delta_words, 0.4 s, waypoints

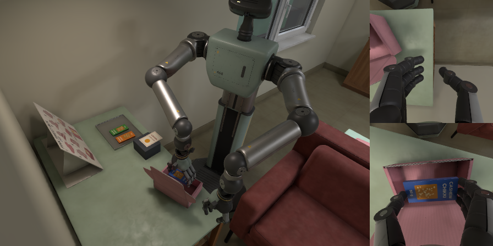R 41 935 688, 1 100 0, 83 -1 -55, 105, tips 0 -62 146, 23 61 147, 0 61 147, -23 61 147. L 181 882 466, -8 100 3, 56 7 -82, 31, tips 0 25 145, 23 -24 146, 0 -24 146, -23 -23 147. Base. Camera 1824, 4 65 75, 100 -7 0

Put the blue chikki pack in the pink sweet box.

R left 4 down 63 near 9 close 14t500510501i500494501m500494501r500494501 L right 1 tipaway 0 open 1t500500500i500499500m500500500r500500500 B500500500
